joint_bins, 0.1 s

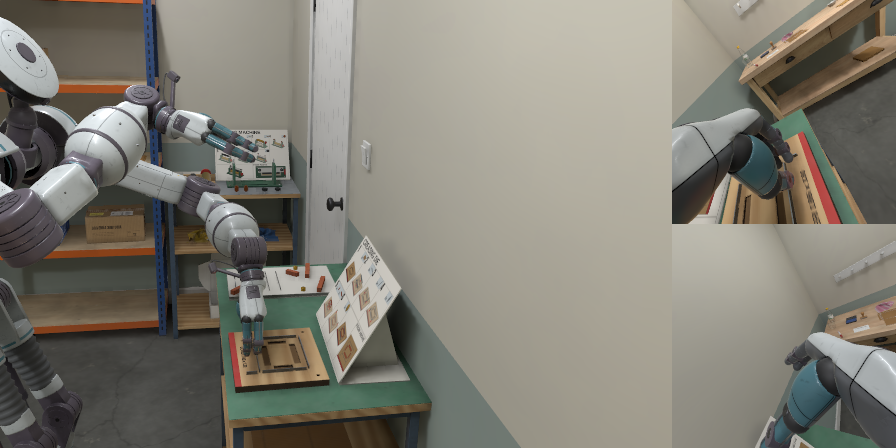R joints 104 54 -60 129 -147 102 -36, 702 -213 1435, 83 35 -43, 40 -92 2, 119, tips 21 -14 152, 30 130 154, 6 130 155. L joints 84 19 -84 84 73 -48 -8, 713 -171 896, 1 -3 -100, -34 94 -3, 13, tips 22 -41 153, 34 -74 155, 9 -74 154. Torso joints 521. Base. Camera 956 -1736 1729, -2 95 -30, 100 3 3

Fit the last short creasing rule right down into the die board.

128 128 128 128 128 128 128 255 128 128 128 128 128 128 128 128 128 127 137 129 140 117 125 145 28 128 128 128 128 128 128 128 128 128 128 128 128 128
